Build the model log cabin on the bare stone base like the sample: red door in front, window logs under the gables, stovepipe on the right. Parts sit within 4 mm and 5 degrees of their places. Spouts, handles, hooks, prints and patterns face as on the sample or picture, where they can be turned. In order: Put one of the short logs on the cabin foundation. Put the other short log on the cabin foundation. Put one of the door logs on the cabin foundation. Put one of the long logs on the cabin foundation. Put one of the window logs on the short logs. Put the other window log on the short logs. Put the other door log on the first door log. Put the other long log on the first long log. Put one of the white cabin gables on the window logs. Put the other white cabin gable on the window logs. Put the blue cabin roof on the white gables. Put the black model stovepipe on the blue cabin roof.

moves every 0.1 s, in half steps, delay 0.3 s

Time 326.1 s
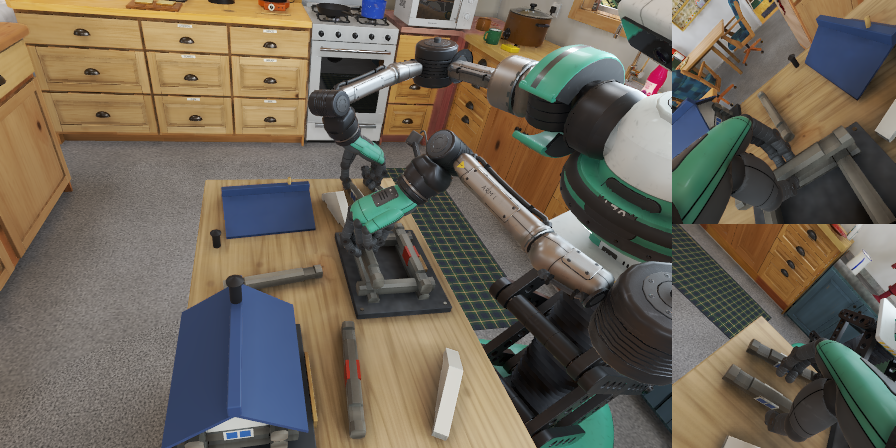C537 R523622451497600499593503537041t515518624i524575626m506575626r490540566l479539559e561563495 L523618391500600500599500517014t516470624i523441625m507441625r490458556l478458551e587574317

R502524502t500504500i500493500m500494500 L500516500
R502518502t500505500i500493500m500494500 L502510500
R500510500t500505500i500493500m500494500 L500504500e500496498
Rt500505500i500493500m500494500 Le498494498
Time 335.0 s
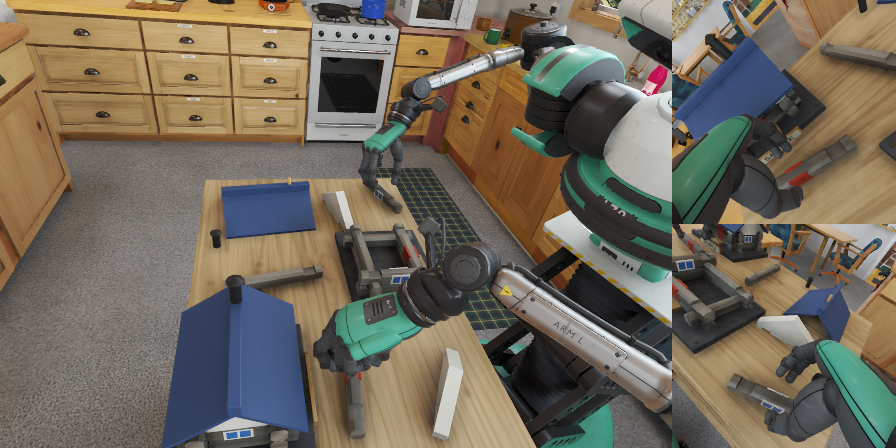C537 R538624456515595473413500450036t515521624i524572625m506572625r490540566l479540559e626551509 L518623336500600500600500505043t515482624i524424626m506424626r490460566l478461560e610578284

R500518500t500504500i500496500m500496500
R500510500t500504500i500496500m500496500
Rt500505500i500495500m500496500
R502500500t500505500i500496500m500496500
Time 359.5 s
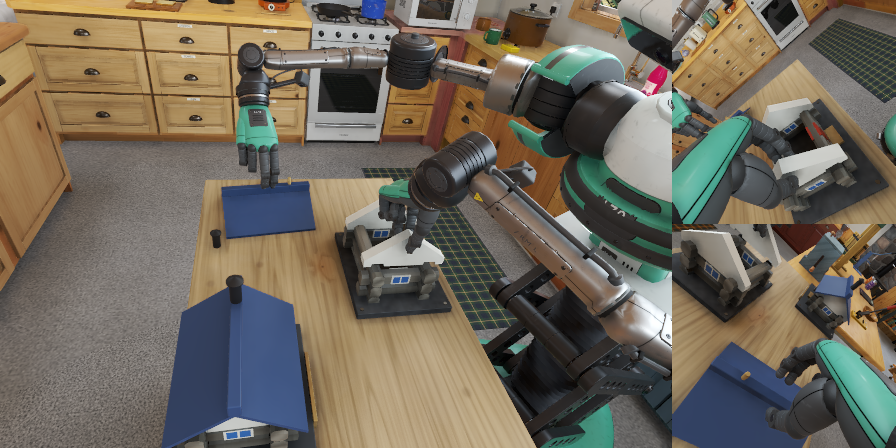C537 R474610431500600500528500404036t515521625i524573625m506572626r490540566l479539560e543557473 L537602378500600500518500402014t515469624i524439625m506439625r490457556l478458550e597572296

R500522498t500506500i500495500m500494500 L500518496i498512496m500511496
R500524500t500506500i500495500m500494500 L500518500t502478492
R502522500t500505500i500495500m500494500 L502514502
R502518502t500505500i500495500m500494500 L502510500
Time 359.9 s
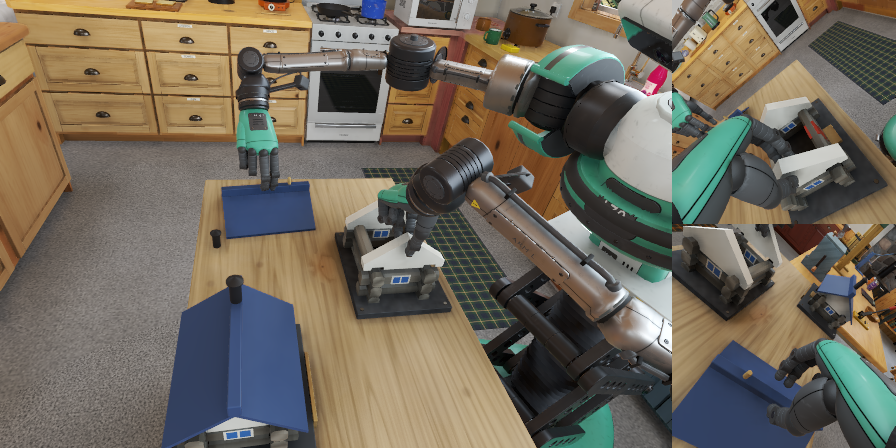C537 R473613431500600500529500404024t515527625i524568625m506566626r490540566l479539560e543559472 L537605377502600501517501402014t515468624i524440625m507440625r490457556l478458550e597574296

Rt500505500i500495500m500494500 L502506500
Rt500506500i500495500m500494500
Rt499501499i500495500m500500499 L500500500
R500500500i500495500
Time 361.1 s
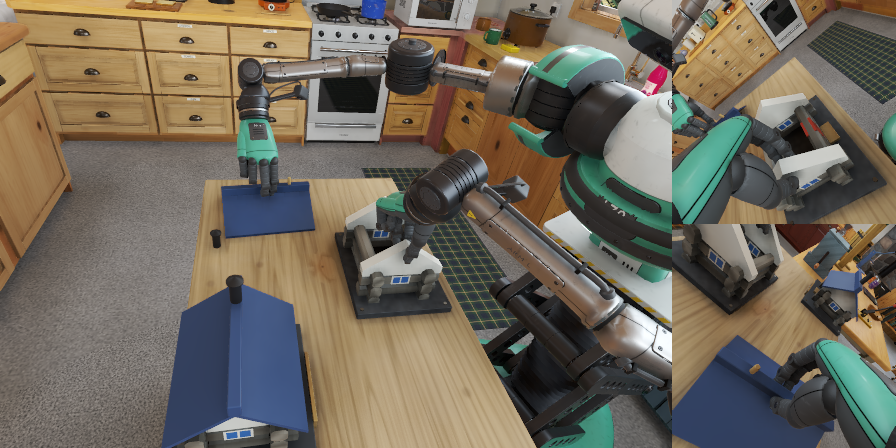C537 R473617431500600500529500404008t516535625i523558625m506558626r490540563l479539557e543560472 L537607378502600501517501402016t515471625i524439626m507439626r490457556l478458550e597575296

R508460495500494500500r500500497l500500498e504482504 L502486500t500508500i500491500m500491500r500502504l500501503
R521446488500486500500e503476506 L500474500t500513500i500487500m500487500r500501504
R536436477500478500500r500501497l500500498e507472511 L502460500i500488500m500488500r500502507l501502506
R549430470500468500500 L502444498t500506500l501501503
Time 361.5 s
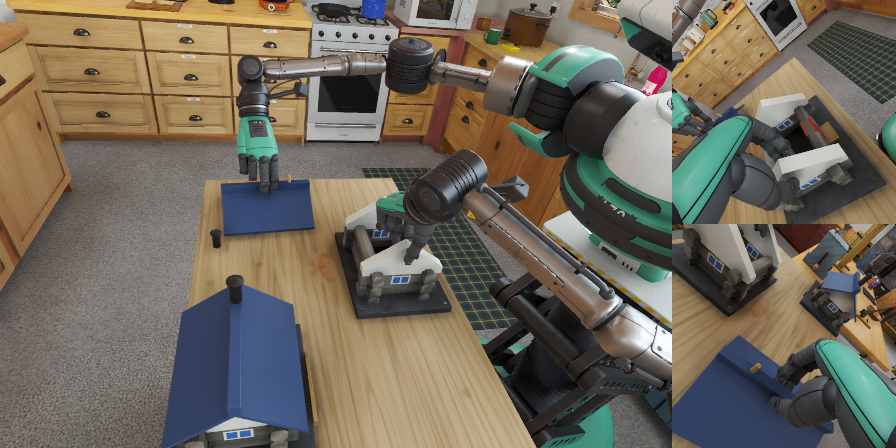C537 R474613431500600500531500405008t516535625i523559625m506558626r490540560l479540554e543558473 L537606378502600501517501402024t515473625i524435626m507434626r490457556l478458551e597575296

R555430464500462498500 L507434483500498500500r500500504
R557436465500462498500t502524491r499501499l500501499 L518436457500496500500r500500502l501501503
R557438463500462498500 L526444432500496500500r500500502e534476453
R559440463500460500500 L531452418500494502500
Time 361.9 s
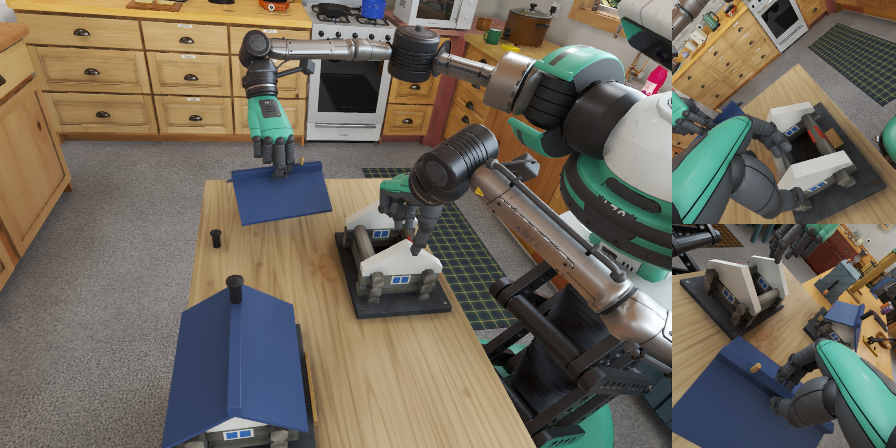C537 R483599425500600500550500413008t516535625i523559625m506558626r490541557l479540552e544553475 L538595376502600501518501402046t515484625i524423626m507423626r490459563l479460556e597570296

R559440461500460500500m499487493r500501499l500501499 L533458414498494502500r500500502l500500502
R559442463500460498500 L535464413498494500500
R557446463500460498500e497478486 L533472416498494500500
R557452463500462498500e495478484 L528482424
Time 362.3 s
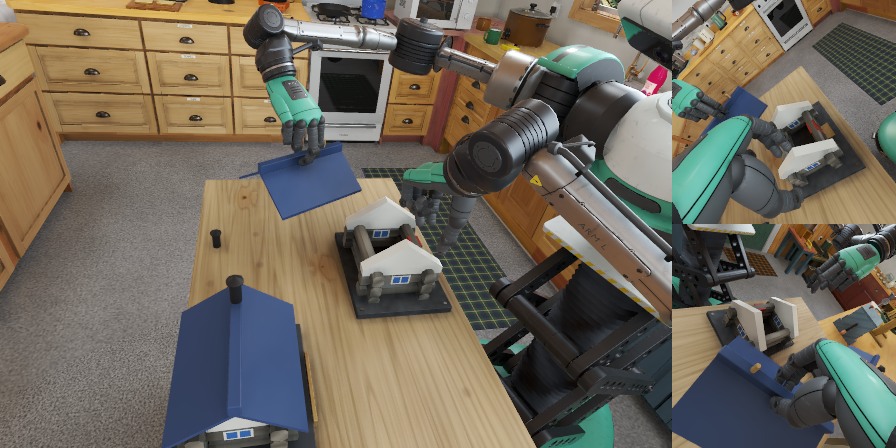C537 R495587417499600500572501431008t516535625i523559625m506558626r490542557l478541551e545550474 L544585361501600501522501402046t515484625i524423626m507422626r490459565l479461559e605567285

R557462463500462500500e497482486 L523494440500496500500
R557476463500460500500 L518506455
R559488465500460498500 L512510473498498500500
R557498465500462498500 L505508488
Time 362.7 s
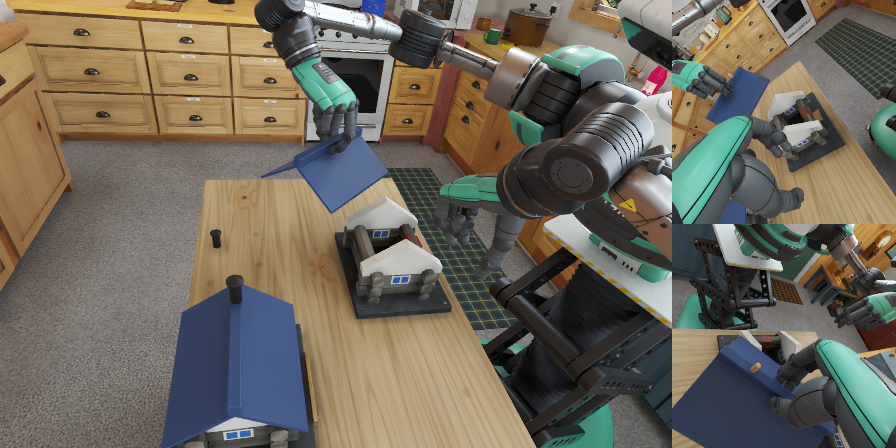C537 R507577409499600500589501454008t516535625i523559625m505557625r490542556l478542551e544546471 L549581345500600500526500403046t515484625i524423626m507422626r490459566l479461560e616566277

R557502465498462498500
R557510463498462500500
R559526463500462500500e490500477 L502498500
R557544465500462500500e490502477
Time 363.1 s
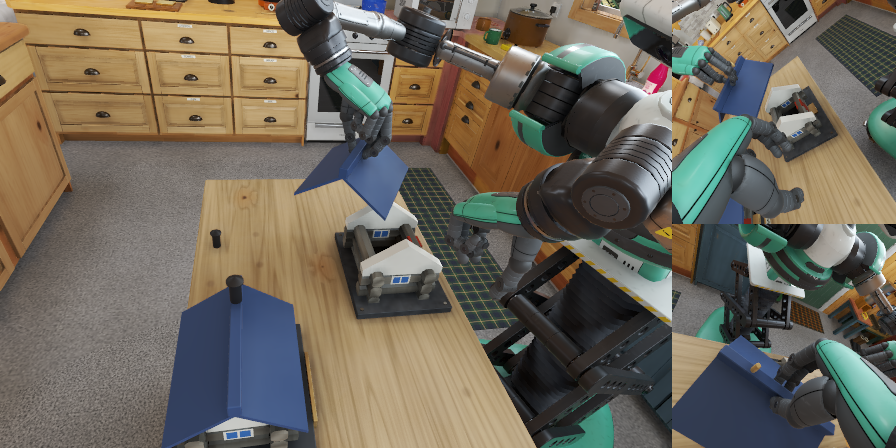C537 R520576402500600500598500481008t516535625i523559625m505557625r490542556l478542551e542545468 L551582341500600500527500404046t515484625i524423626m507422626r490459566l479461560e619567275

R551558468500466498500
R542560473500472498500
R530554482500480500500t501524491r500501500
R517544491500488500500
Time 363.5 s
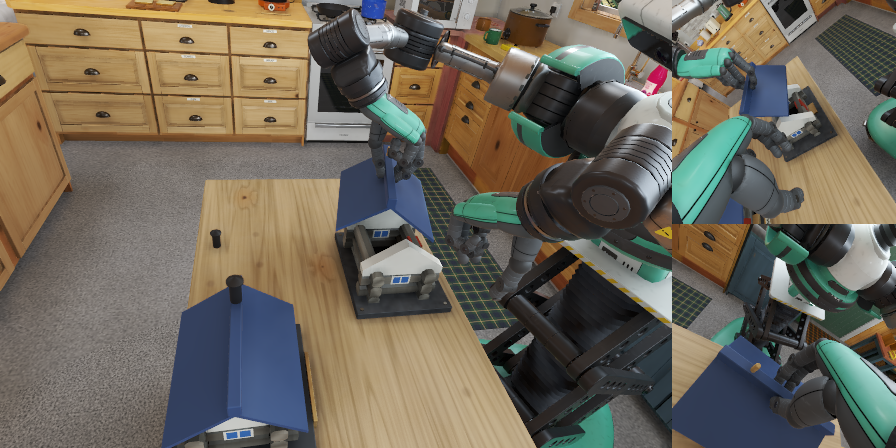C537 R532584394500600500600500509008t516535625i523559625m505557625r490542556l478542551e540546463 L551582341500600500527500404046t515484625i524423626m507422626r490459566l479461560e619567275

R508528497
R502512498
R500502500
hold
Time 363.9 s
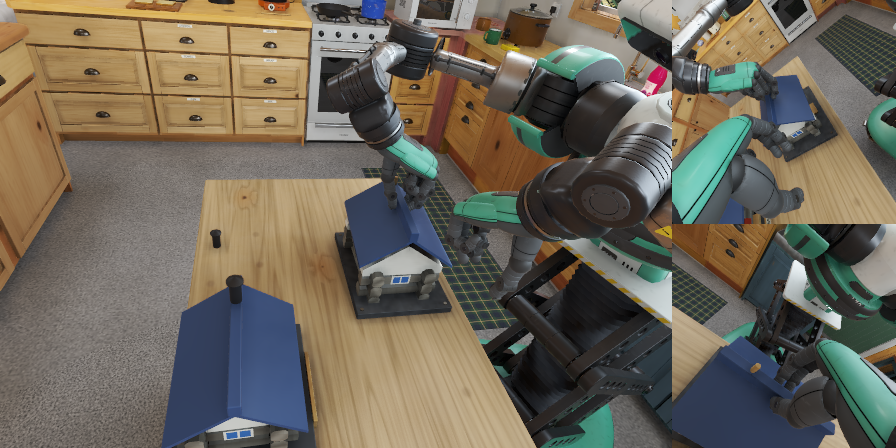C537 R536594392500600500598500519008t515535625i523559625m505557625r490543556l478542551e539550461 L551582341500600500526500404046t515484625i524423626m507422626r490459566l479461560e619567275

hold
R500506500500492500500
R498514500500486500500
R500518500 L500500500
R500514500e500498498
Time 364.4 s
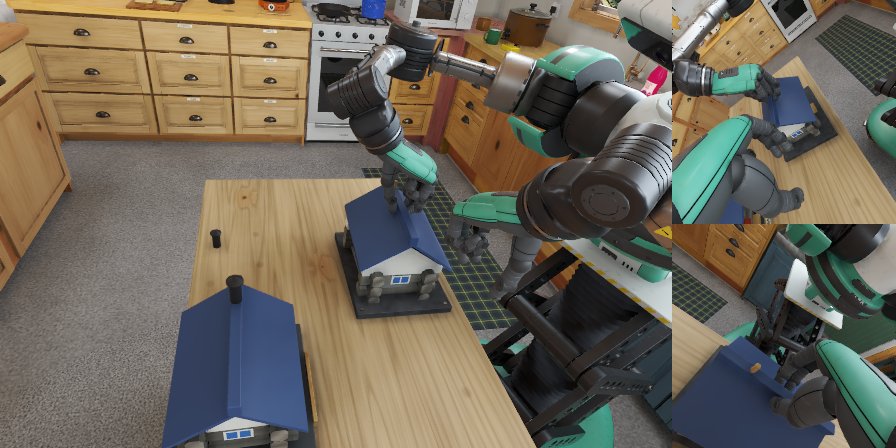C537 R536595392500600500598500519008t515535625i523559625m505557625r490543556l478542551e539550461 L551582341500600500526500404046t515484625i524423626m507422626r490459566l479461560e619567275

R500508502
hold
hold
hold
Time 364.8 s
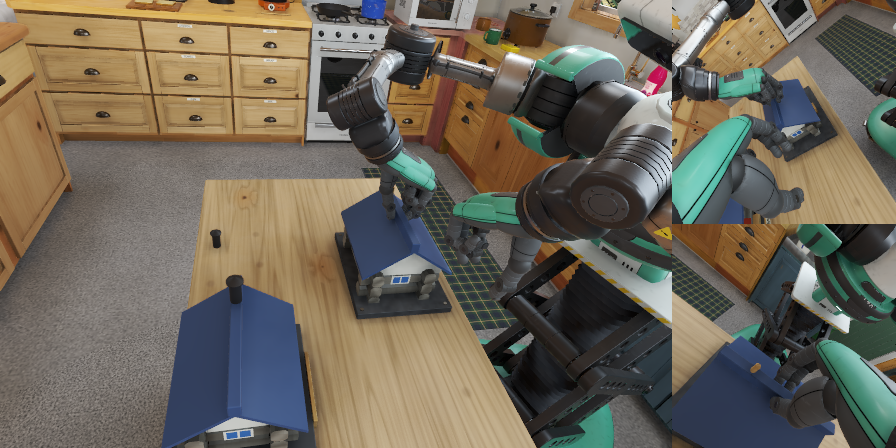C537 R535598392500600500597500525008t515535625i523558625m505557625r490543556l478542551e538551460 L551582341500600500526500404046t515484625i524423626m507422626r490459566l479461560e619567275

R500500500t500518494i499492497m500490495
R502502500t500506498i500497499m500496498
Rt500499500i500501500m500501500
R500500500t500499500
R500498500t500499500i500502500m500502500
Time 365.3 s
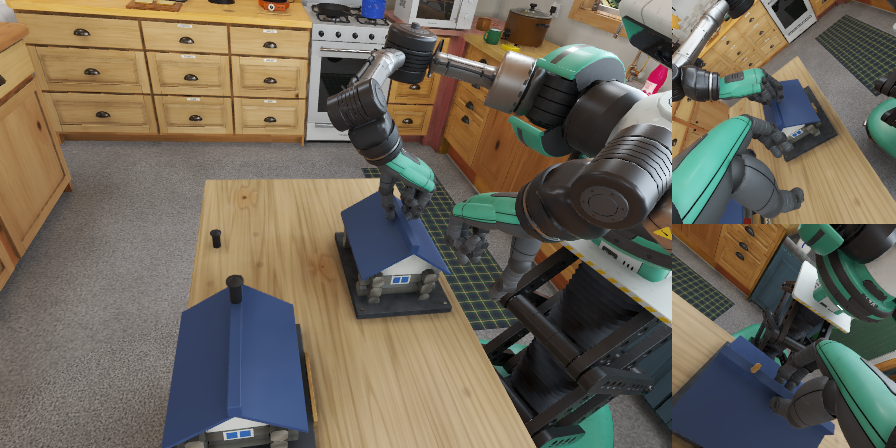C537 R536598392500600500597500525008t515534625i523559625m505557625r490543556l478542551e538551460 L551582341500600500526500404046t515484625i524423626m507422626r490459566l479461560e619567275

R500492500t500498500i500503500m500502500
R500480500t500495500i500506500m500506500r500499501l500499501
R498466500t500490499i500511500m500511500r500500503
R490454501502508500500t500489499i500511500m501512500r500499504l500499504
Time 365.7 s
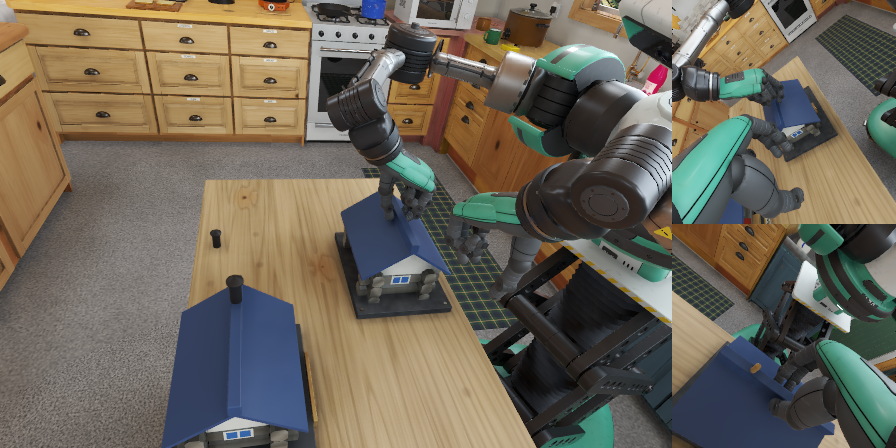C537 R536598392500600500597500525014t515531625i523562625m505560625r490543556l478542551e538551460 L551582341500600500526500404046t515484625i524423626m507422626r490459566l479461560e619567275

R480448502500518500500r500500505l501499503
R467456505500526500500t500496500r500498506l501499506
R459470507500534500500t500499500r500500504e505488510
R455486506500538500500r500500502l500499504e505494512
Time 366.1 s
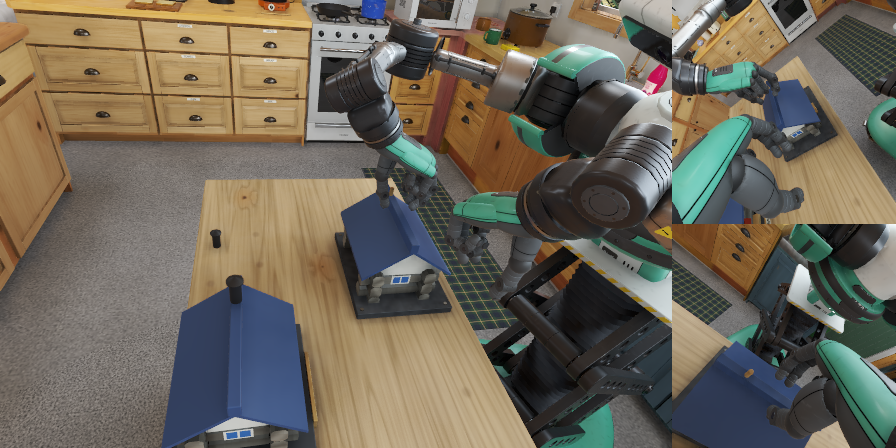C537 R532588392500600500599500516037t515520624i523573625m506573625r490542561l478540554e539548460 L551582341500600500526500404046t515484625i524423626m507422626r490459566l479461560e619567275

R455494504500538500500r500500502l500500502e505498512
R455502504500536500500e501502506
R455508504500536502500e503504510
R455512506500538502500r500499501e503508512
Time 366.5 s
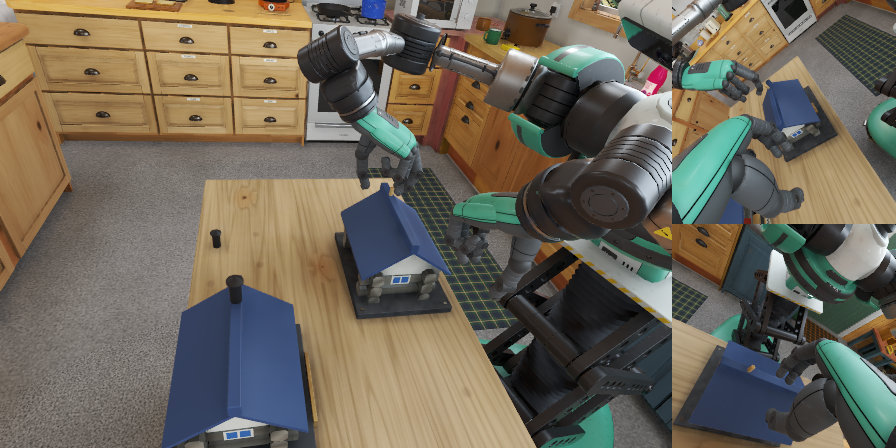C537 R523585393501600501599499490038t515520624i523574625m506573625r490541565l478539559e539547462 L551582341500600500526500404046t515484625i524423626m507422626r490459566l479461560e619567275

R455514506500538500500e503506510
R455516506500538500500
R455518506500536500500
R455520506500536502500
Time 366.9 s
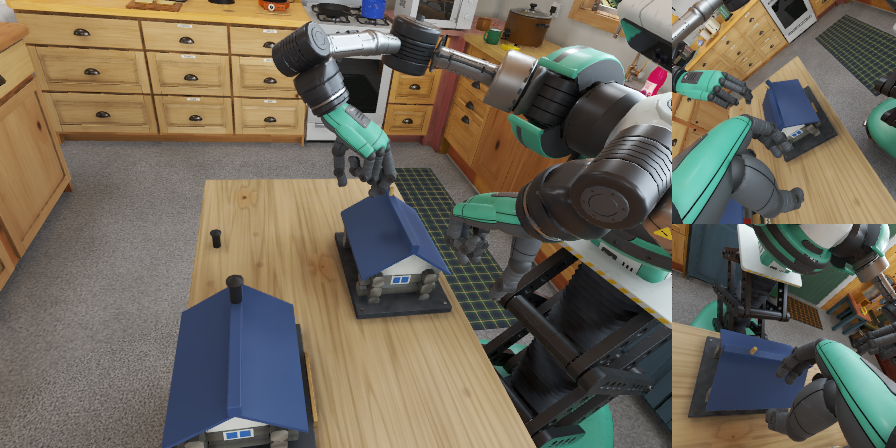C537 R515588394501600501594500466038t515520624i523574625m506573625r490540566l478539559e540548463 L551582341500600500526500404046t515484625i524423626m507422626r490459566l479461560e619567275

R455518504500538502500
R455518504500538502500
R455518506500538500500
R455518506500538500500
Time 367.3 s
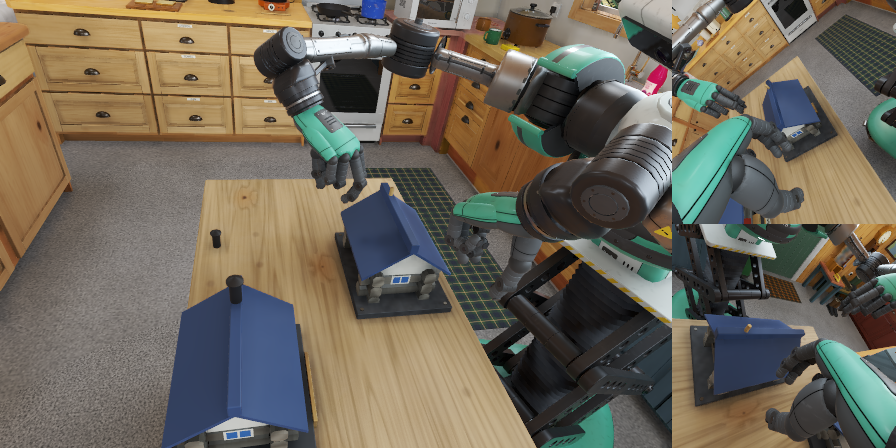C537 R504592395501600501579500439038t515520624i523574625m506573625r490540566l479539559e540550465 L551582341500600500526500404046t515484625i524423626m507422626r490459566l479461560e619567275

R455518504500536502500e503500506
R455518504500536502500
R455516504498538502500
R455518506498538500500
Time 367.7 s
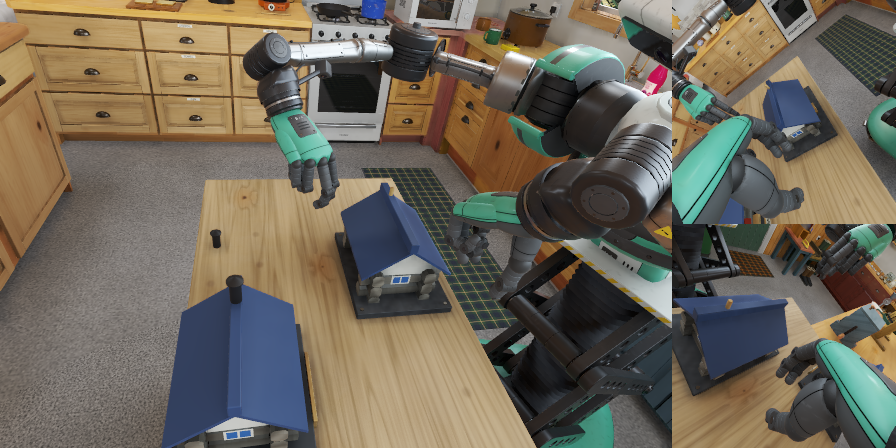C537 R494596396501600501560500420038t515520624i523574625m506573625r490540566l479539559e540551466 L551582341500600500527500404046t515484625i524423626m507422626r490459566l479461560e619567275

R455518506500536502500
R455518506500536502500
R457518505500538502500
R455518506500538500500
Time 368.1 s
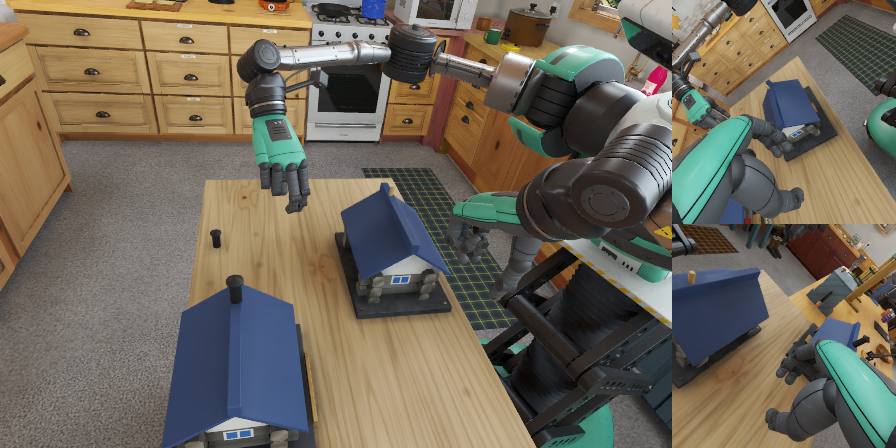C537 R485600397501600500536500407038t515520624i523574625m506573625r490540566l479539559e540553466 L551582341500600500526500404046t515484625i524423626m507422626r490459566l479461560e619567275

R455518506500538500500e500498498
R455518504500538502500
R455516504500536502500
R455518504500536502500
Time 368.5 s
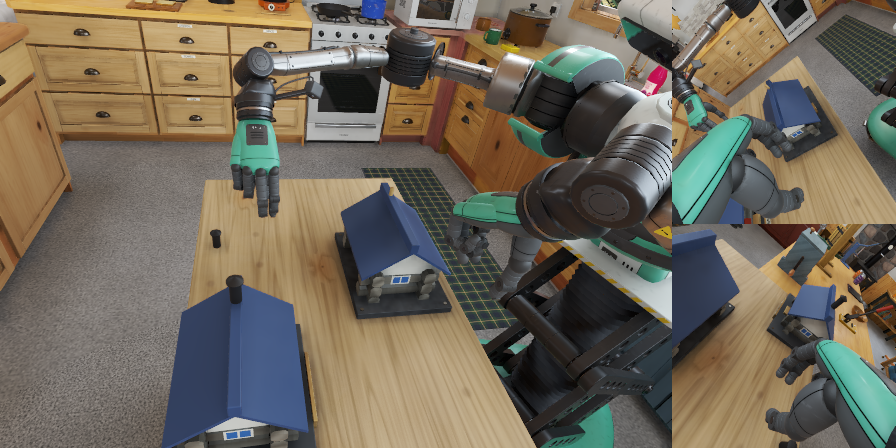C537 R475604399501600499509499400038t515520624i523574625m506573625r490540566l479539559e540554466 L551582341500600500526500404046t515484625i524423626m507422626r490459566l479461560e619567275

R455520504500538502500
R455522506500538500500
R457522506500536500500
R455526504500536502500
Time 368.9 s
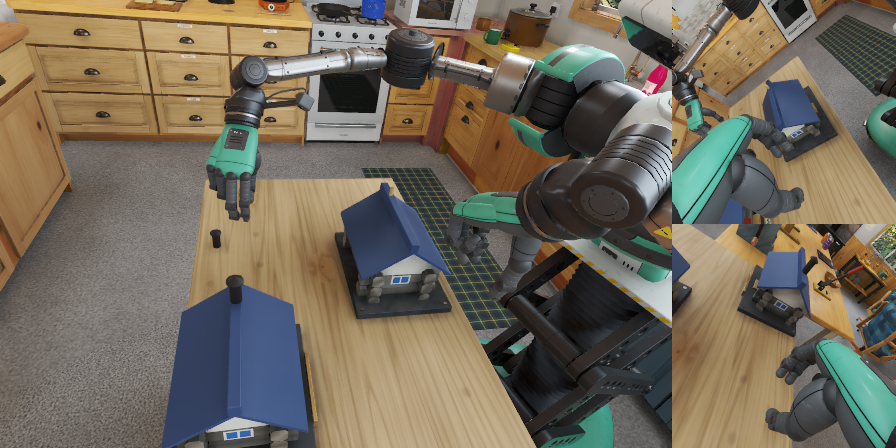C537 R467608399500600499485499401038t515520624i523574625m506573626r490540566l479539559e540555465 L551582341500600500526500404046t515484625i524423626m507422626r490459566l479461560e619567275

R457532505500536502500
R468536503502530502500
R478534504502520502500e493504487
R488522501500510502500
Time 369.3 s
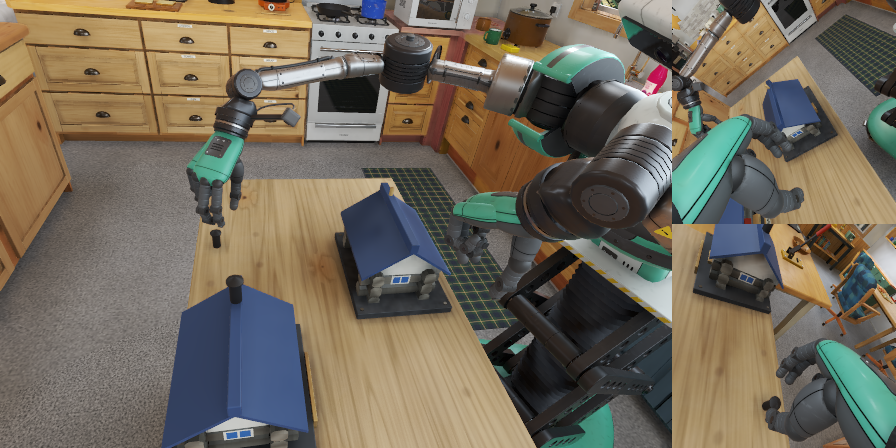C537 R457614400500600499459499409038t515520624i523574625m506573626r490540566l479539559e538557462 L551582341500600500526500404046t515484625i524423626m507422626r490459566l479461560e619567275

hold
R500498500500500500500
hold
R502498500
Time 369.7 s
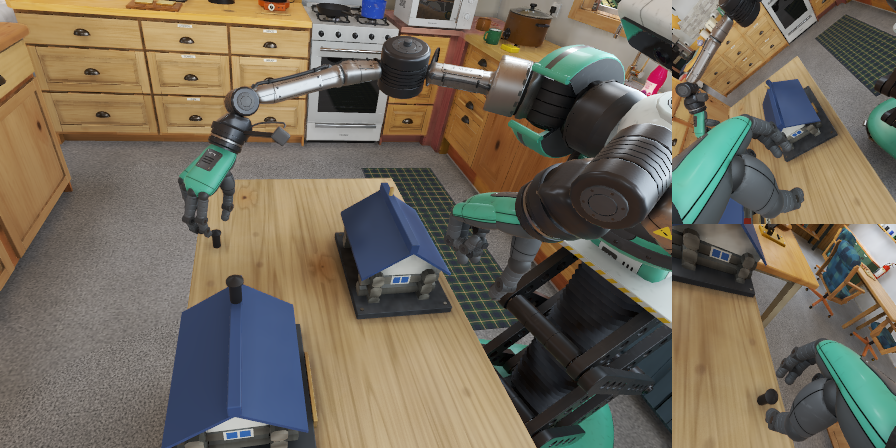C537 R454619401500600499451499413038t515520624i523574625m506573625r490540566l479539559e538558460 L551582341500600500526500404046t515484625i524423626m507422626r490459566l479461560e619567275

hold
hold
R500508502t500502500i500497500m500497500
R500518502t500505500i500495500m500495500
R500528502m500495500
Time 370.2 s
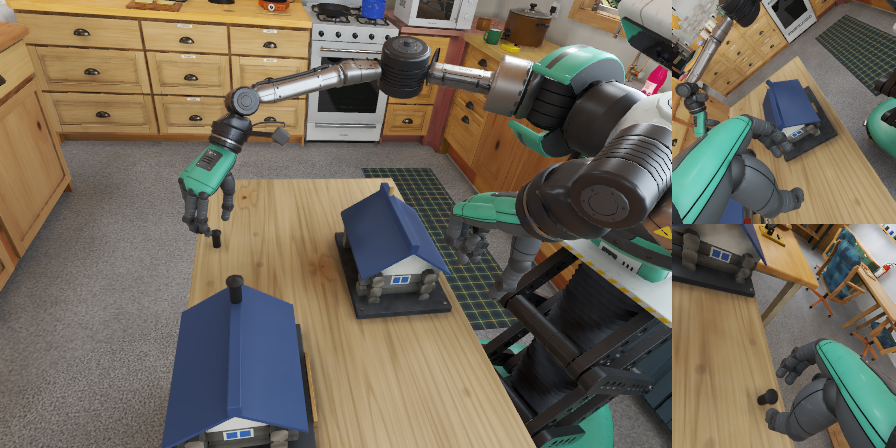C537 R454618401500600499451499413038t515520624i523574625m506573625r490540566l479539559e538557460 L551582341500600500526500404046t515484625i524423626m507422626r490459566l479461560e619567275

R500532500t500504500i500495500m500495500
R500528500t500504500i500495500m500495500
R502520500i500495500m500495500
R502510500t500504500i500495500m500494500
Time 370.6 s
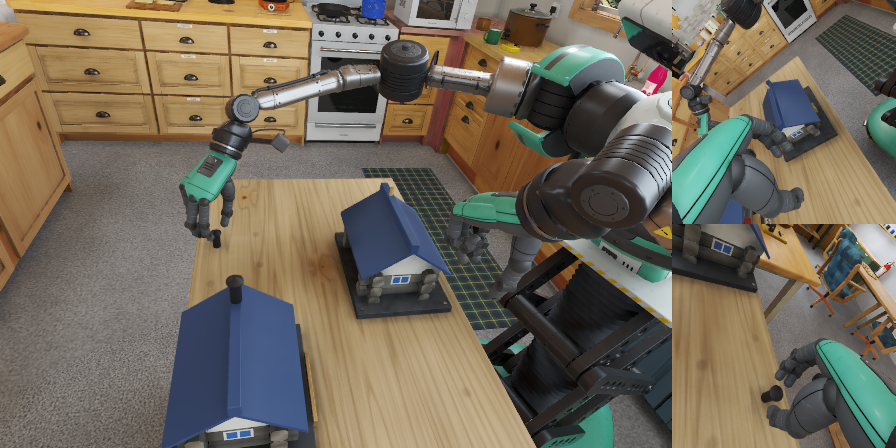C537 R454625401500600499451500413027t515525624i523568625m506567626r490540566l479539559e538560459 L551582341500600500526500404046t515484625i524423626m507422626r490459566l479461560e619567275

Rt500504500i500495500m500494500
Rt500504500i500495500m500494500
Rt500504500i500495500m500494500
Rt500504500i500495500m500494500
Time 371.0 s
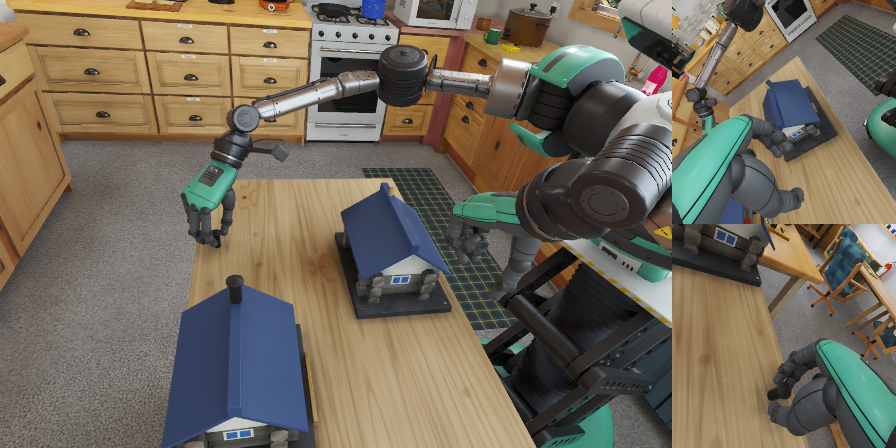C537 R454627401500600499451499413016t515529624i523561626m506560626r490540566l479539559e538562459 L551582341500600500526500404046t515484625i524423626m507422626r490459566l479461560e619567275

Rt500504500i500494500m500494500
Rt499500500i500494500m500497500
Rt500504499i500498499m500498498
R500498500t501510497i499497498m500496497r500500498l500500499
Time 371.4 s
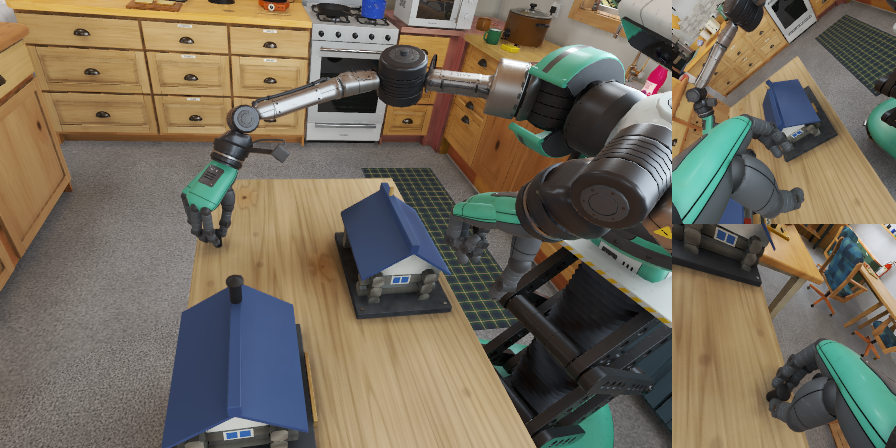C537 R454627401500600499451499413008t515532625i524557626m506554626r490540566l479539559e538562459 L551582341500600500526500404046t515484625i524423626m507422626r490459566l479461560e619567275

R500486500t501516495i499496497m500494496r500500497l501500497
R504472500t501515495i499494497
R518460501500498500500i498493498m499493497r500500497
R534452501500494500500i498493498r500500497l500500498
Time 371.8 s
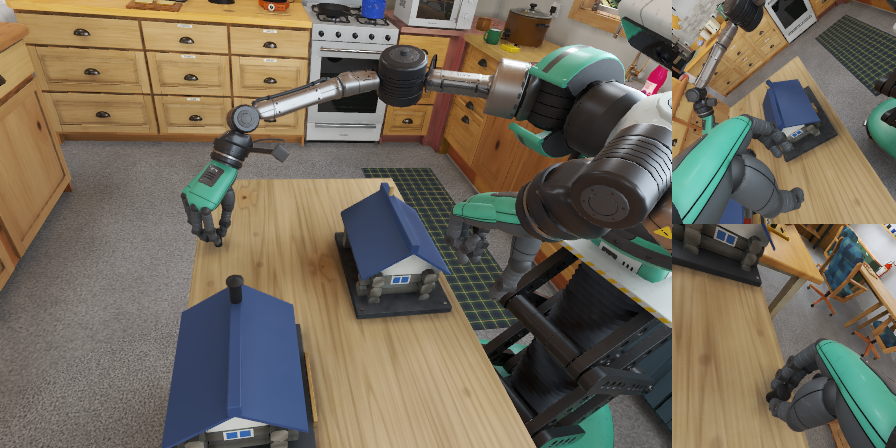C537 R454625401500600499451499413005t516534624i524556625m507553625r490540564l479539557e538561459 L551582341500600500526500404046t515484625i524423626m507422626r490459566l479461560e619567275

R554446500500490500500l500500498e520466552
R570442502500488500500r500500497l500500498e527462560
R584442503500488500500r500500497l500501498
R590444503500486498500
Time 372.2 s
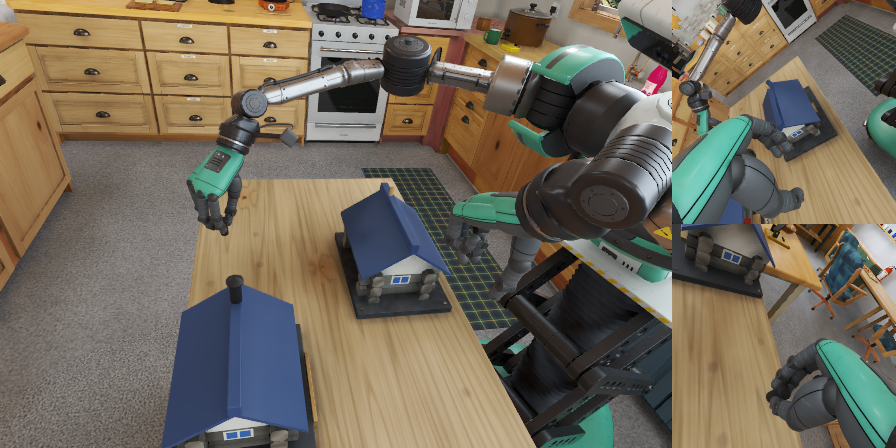C537 R461616401499600500454499411005t516534624i524556626m506553625r490540561l479540555e540556467 L551582341500600500526500404046t515484625i524423626m507422626r490459566l479461560e619567275

R592448504500484498500r500501498l500501498
R592448504500484498500
R594448502500486498500
R594446502500486498500t500513496r499501499l500501499
